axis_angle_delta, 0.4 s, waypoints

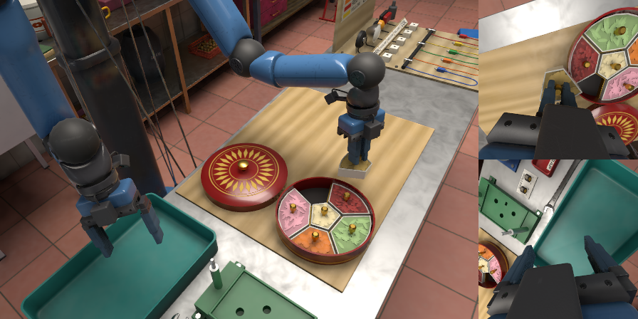R 463 -266 173, 34 -4 -94, -61 -77 -18, 94. L 645 252 125, 12 -4 -99, -32 -95 0, 15. Camera 903 -362 747, -53 47 -70, 72 69 -8

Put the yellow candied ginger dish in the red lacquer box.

right position: 0.0 0.0 0.0
left position: -2.7 -5.5 0.5; rotation: -0.01 0.01 -1.00 25.0; gripper: 0.0
